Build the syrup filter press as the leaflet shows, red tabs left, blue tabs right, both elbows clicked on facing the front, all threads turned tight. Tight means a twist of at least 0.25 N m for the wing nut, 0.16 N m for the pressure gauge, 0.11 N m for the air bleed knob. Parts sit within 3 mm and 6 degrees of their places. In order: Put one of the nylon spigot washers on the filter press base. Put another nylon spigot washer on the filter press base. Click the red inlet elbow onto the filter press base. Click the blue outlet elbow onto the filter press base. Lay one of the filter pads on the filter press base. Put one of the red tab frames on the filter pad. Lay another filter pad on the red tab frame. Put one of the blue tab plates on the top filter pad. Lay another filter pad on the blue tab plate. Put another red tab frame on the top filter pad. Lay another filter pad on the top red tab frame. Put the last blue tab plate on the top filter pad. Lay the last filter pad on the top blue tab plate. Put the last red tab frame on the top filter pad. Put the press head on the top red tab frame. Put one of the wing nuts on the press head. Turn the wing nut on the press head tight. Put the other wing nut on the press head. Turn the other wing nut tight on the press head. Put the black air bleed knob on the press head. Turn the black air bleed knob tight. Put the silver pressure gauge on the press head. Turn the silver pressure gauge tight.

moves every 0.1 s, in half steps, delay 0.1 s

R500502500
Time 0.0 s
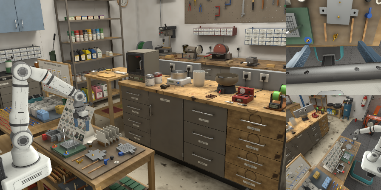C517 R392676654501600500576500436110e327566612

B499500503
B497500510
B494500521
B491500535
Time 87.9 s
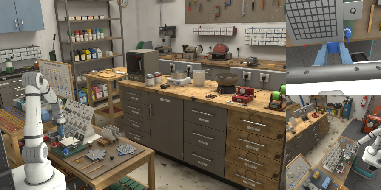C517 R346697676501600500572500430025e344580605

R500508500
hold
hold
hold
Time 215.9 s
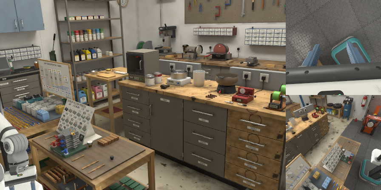C517 R385668462509597476407500463060e311575521

B549504538
B551505540
B553504540
B554505542
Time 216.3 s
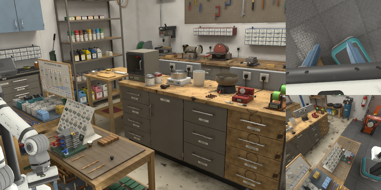C517 R409669460512597477412500453060e329575511

B556505542
B556505542
B557505543
B558506545
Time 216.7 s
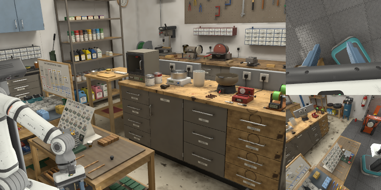C517 R435669460515597479418500443060e350575501

R502502501 B560506545
B561506545
B562506545
B562506546
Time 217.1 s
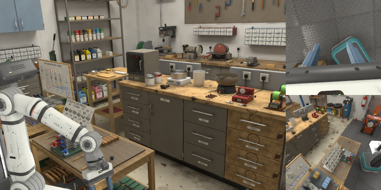C517 R460668464517597481425500434060e368575496

B563507547
B563508547
B564508546
B563508545
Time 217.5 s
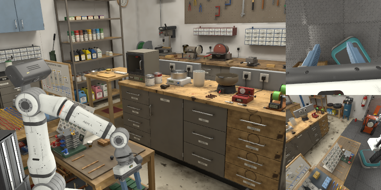C517 R493669473520597483436500423060e400575490

B563508544
B564508541
B564508541
B564508541
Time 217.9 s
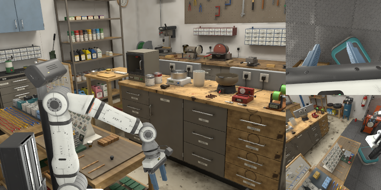C517 R520668486522597486447500415060e426575489

B563508542
B562509542
B562509542
B561509543
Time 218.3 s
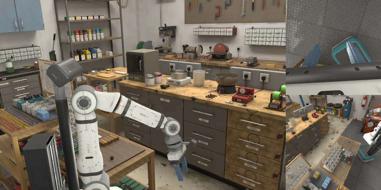C517 R545669500523597489458500409060e451575492

B561510544
B559510543
B558510542
B556511539
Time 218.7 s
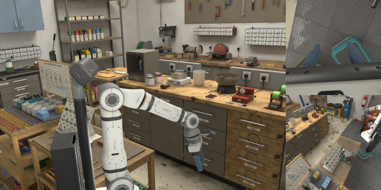C517 R565669515524597492469500405060e469575496

B555511537
B552511537
B550511535
B549512534
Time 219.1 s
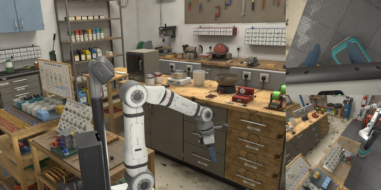C517 R584669533525597495480500402060e491575503

B547512532
B545512530
B542512527
B540512525
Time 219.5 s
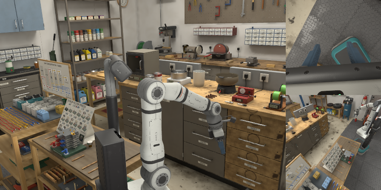C517 R598669551526597497490500400060e509575511

B538512523
B535512521
B532512520
B530512517
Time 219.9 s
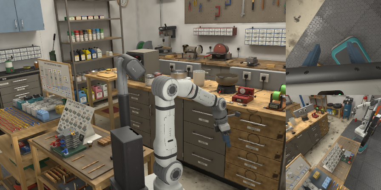C517 R609669568526597500499500400060e524575520

R501502498 B528513514
B525513511
B522513509
B519513506
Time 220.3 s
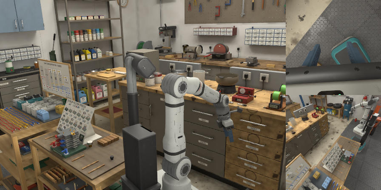C517 R617669581526597501506500400060e535575527

B517513504
B515513502
B512513500
B509513497
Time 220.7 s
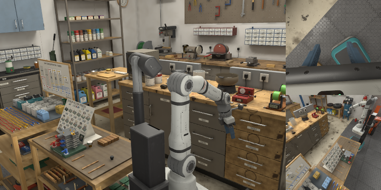C517 R621669590526597503511500401060e542575533

B506513497
B504514498
B502514498
hold
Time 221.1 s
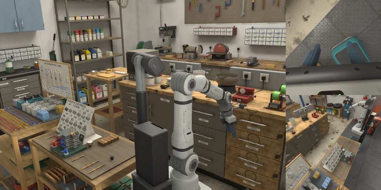C517 R624669593526597503512500401060e545575535

hold
hold
hold
B500500500
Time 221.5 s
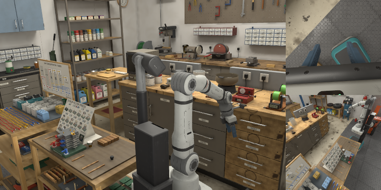C517 R624669593526597503511500401060e545575535

B501500501
B502500502
B503500504
B506500507
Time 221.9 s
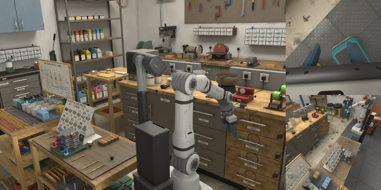C517 R625669594526597503512500401060e546575536

B509500511
B512500515
B515500517
B518500518
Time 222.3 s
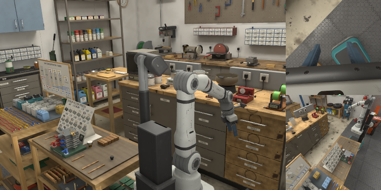C517 R626669597526597503513500401060e549575538

B522500519
B524500520
B526500521
B528500523
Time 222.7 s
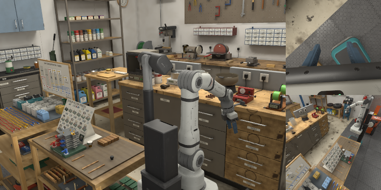C517 R630669608525597505519500402060e557575546

B530501525
B532501527
R499502502 B534501528
B537501530
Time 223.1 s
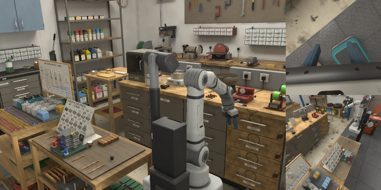C517 R635669622525597506525500403060e566575556

B539501533
B541501536
B542502538
B544502540
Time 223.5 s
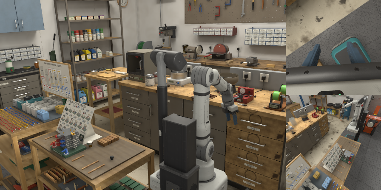C517 R639669641524597508533500405060e576575569

B546503541
B548503543
B550503542
B551503543
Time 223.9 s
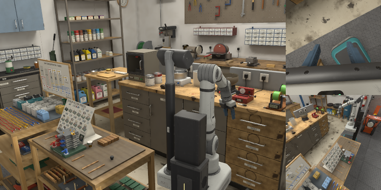C517 R642669663523597511542500409060e587575586

B553504544
B554504545
B556505546
B557505547
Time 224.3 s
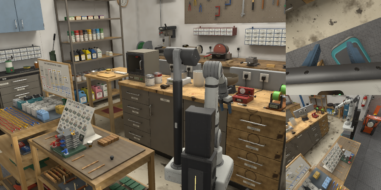C517 R642669689522597513553500415060e597575606

B557505545
B558505545
B559506545
B561506546
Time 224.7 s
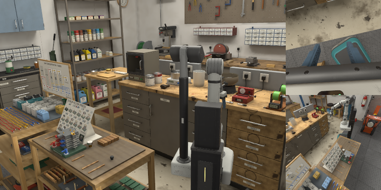C517 R640669714520597516562500422060e604575623

B561506546
B562506546
B562507545
B563507546
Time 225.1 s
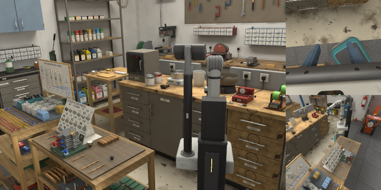C517 R632669746518597519573500432060e611575654

B564508547
B571510550
B569511550
B558508550
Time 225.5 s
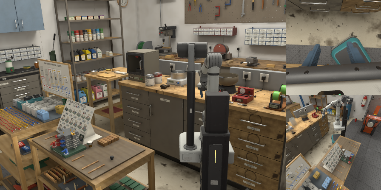C517 R623668771515596521581500441060e612575674

B564511547
B571513549
B560509547
B559514524
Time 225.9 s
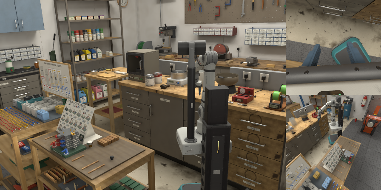C517 R605668799511596524591500458060e613575705

B561514525
B562510526
B560511530
B558512532
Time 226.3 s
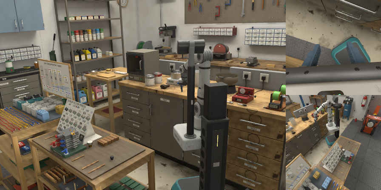C517 R592668821509597524594500466060e608575726

B557512536
B556512537
B555513537
B553512537
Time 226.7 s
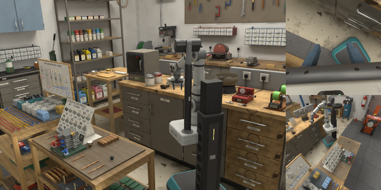C517 R571669845506597525598500479060e599575754

B551513535
B550513534
B548513533
B546513532
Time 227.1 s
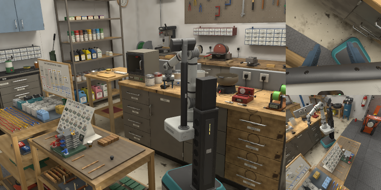C517 R555669859503597526599500488060e592575769

B543513531
B541513528
B539514527
B537514526
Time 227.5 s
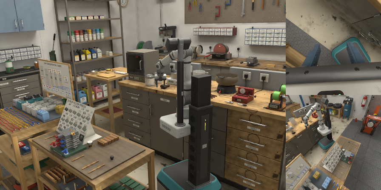C517 R536669872501597526600500498060e583575786

B534514524
B531515522
B528515519
B526516518
